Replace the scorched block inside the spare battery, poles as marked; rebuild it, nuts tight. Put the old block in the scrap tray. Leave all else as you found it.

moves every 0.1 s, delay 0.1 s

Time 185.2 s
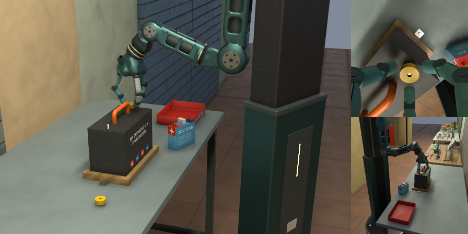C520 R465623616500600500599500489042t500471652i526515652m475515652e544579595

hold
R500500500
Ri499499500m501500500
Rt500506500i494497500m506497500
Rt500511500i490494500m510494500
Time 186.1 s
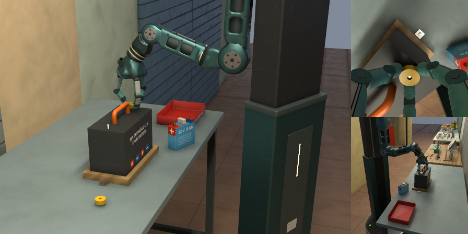C520 R465623616500600500599500489026t500478653i518510653m481511653e544579595

Rt500517491i479488487m522487486
R500499500500499500500
R500499500500484500500
R500499501500465500500
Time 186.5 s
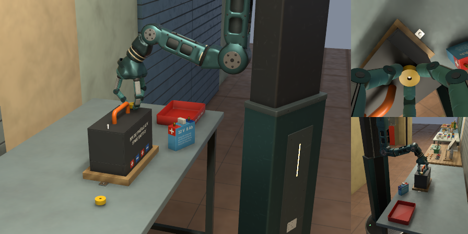C520 R465624616500600500600500492023t500480651i517510651m483510651e544579595

R500499501500454500500
R500499501500453500500t500517492i478487487m522487487
R500499501500467501500t500519490i475486484m525485484
R500499500500485501500t500521488i473484481m528484481
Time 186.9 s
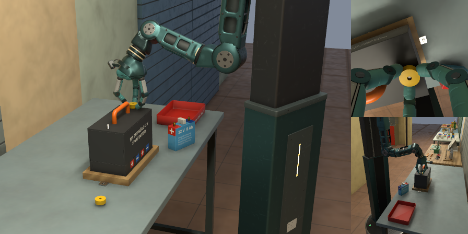C520 R465624616500600500586500552023t500480651i517510651m483510651e538579598

Rt500523487i472483479m529483479
Ri472483480
Rt500517492i478487486m523487486
Rt500507497i490494495m510494495
Rt500499500i500500501m500500501
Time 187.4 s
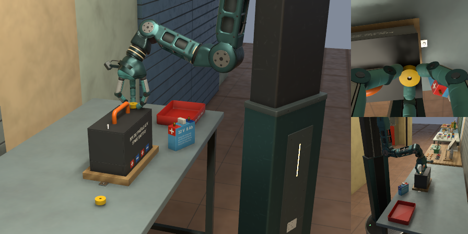C520 R465624616500600500582500557023t500480651i517510651m483510651e538579598

Rt500499500i501500500m499500500
Rt500499500i501501500m499501500
Rt500498499i501501499m499501499
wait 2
R500500500500502499500t500501500
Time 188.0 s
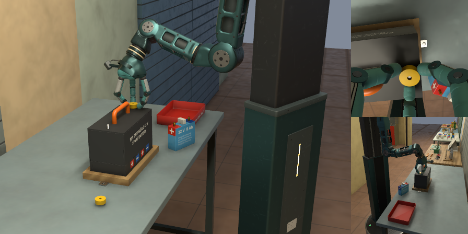C520 R465623616499600500582500557029t500477651i519511651m480512652e538579598

R500500500500518499500
R500500501500538500500
R504499509500533501500
R507498519500515501500
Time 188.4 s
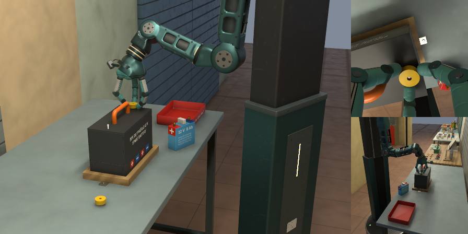C520 R465623617500600500596500526029t500478651i519511651m480512652e542579596

R508499510
R507500492
R506500478
R508501472t500505499
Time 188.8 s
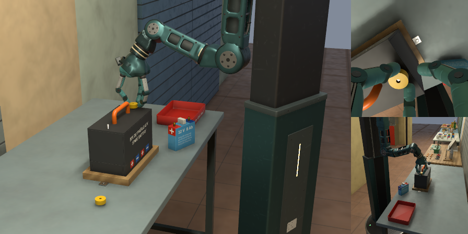C520 R467623618499600500598501520032t500473652i519511651m480512652e544579595

R500501480t500508498
R488500495t500508497
R477499506
R472500510t500500499
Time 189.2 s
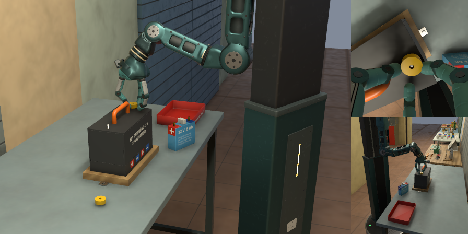C520 R466623613500600500598500520031t500480650i524514653m480512652e542579596

R483501511t500498501i493496498
R503501513i493496497
R517499516t500498501i498499499
R523500518m506497498
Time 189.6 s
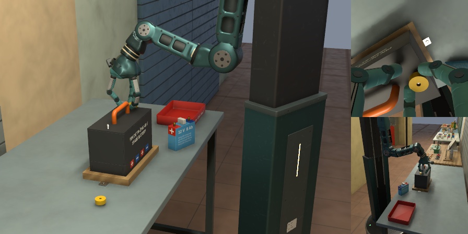C520 R461623617500600499598500520032t500478651i519511651m474515653e540579597

R518500508m508495498
R510500491m507496498
R506501477m501499500
R506502470t500506498
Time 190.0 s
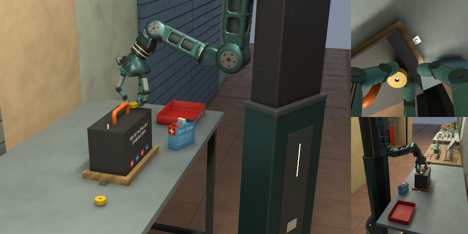C520 R467622619499600500598501520030t500473652i519511651m481511651e545579595

R499501479t500507498
R489500495t500508497m499501500
R478499506t500503499
R472500509t500499500i494496498
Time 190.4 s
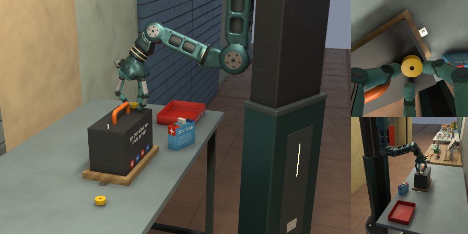C520 R466623613500600501598500520031t500480650i525515653m480511651e542579596

R483500511t500498501i492495498
R503500513t500498501
R518499516i499499500
R524500519i501501500m506496498
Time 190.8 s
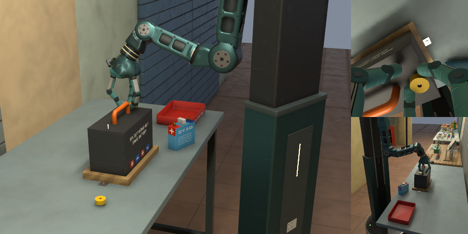C520 R461623617500600499598500520032t500478651i518510651m473515653e540579597

R519500510m509495498
R510501493500500500500m509495497
R504502478m503498499
R505502470m499500500
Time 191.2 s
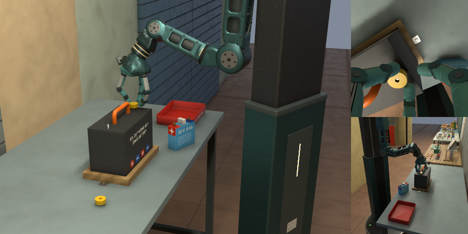C520 R467622619499600500598501520030t500474652i519511651m481511651e544579595

R500501478t500506498
R489499494t500507498
R479499505t500503499
R473500509t500499500i493496498
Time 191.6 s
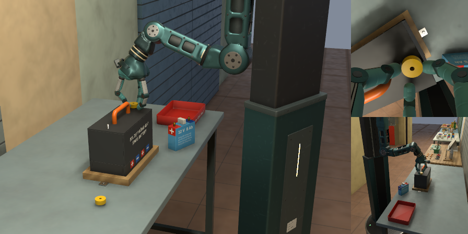C520 R466622613500600501598500520033t500479651i526515653m480511651e542579596

R484501511i491495497
R502501513i492495497
R517500516i498499500
R524500519i501501501m506497499
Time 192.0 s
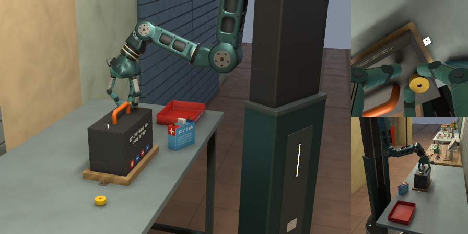C520 R461623617500600499598500520032t500478651i517510650m474515653e540579597

R519500510m509495498
R510500493m509495497
R505501479m503498499
R505502471t500504499m499500500
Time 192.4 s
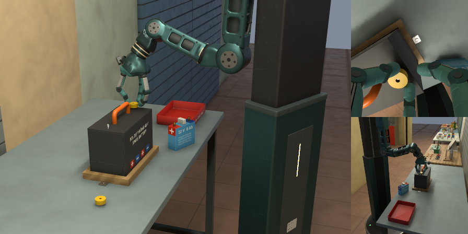C520 R467622619499600500598501520030t500474652i519511651m481511651e544579595

R500501478t500506498m498501501
R489500494t500507498
R479500505t500503499
R473500509t500499500i493496497
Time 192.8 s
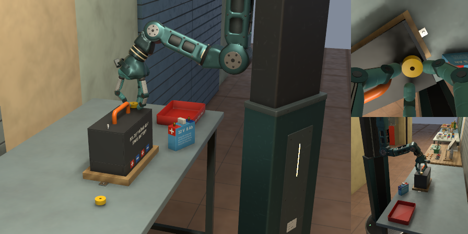C520 R465622613500600501598500520033t500479650i526515653m480511651e541579596

R484501511i491495497
R503501513i492496497
R518500516i499499500
R524500519m505497498
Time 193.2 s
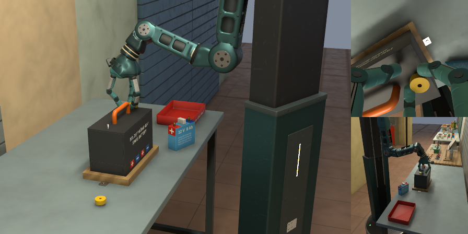C520 R461623617500600499598500520032t500478651i517510650m474515653e540579597

R519500510i502501501m509495497
R510500493m509495497
R505501478t500502500m503498499
R506502470m499500500
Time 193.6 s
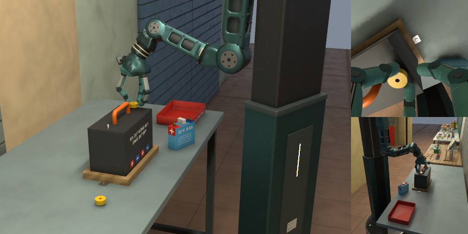C520 R467622619499600500598501520030t500473652i519511651m481511651e544579595

R507501476t500507498m498501501
R506500489t500507498
Rt500502499
Rt500499500i500500499
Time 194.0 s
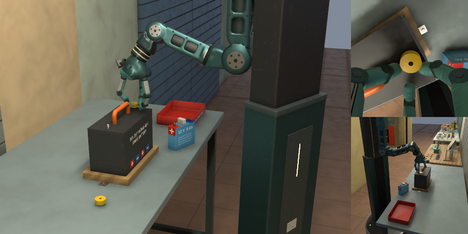C520 R469622611500600500598500520028t500479650i520512652m480511651e547579594

Rt500496501i502501500m498501500
Rm498501501
hold
R500500499t500498501i501501501
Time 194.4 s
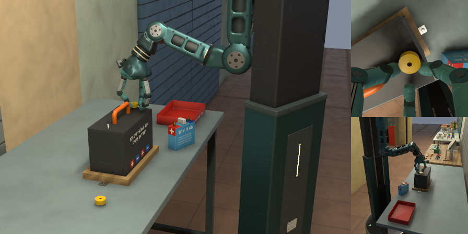C520 R468623612500600500598500520032t500476651i521512651m479512652e547579594

hold
Rm499500500
R499500500i501500500
hold
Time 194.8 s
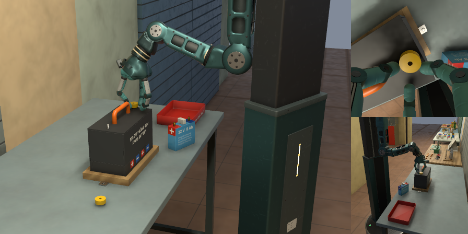C520 R469623612500600500598500520035t500475652i522513652m478513652e547579594

R496500500
R487500504
R479500507
R473499509i498499500
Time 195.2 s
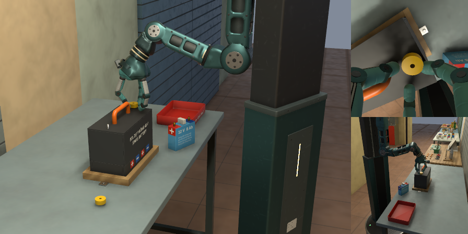C520 R466623612500600500598500520038t500474652i526515653m477513652e542579596

R478500509i495497499
R495501512i494497499
R513500515i498499499
R522499518
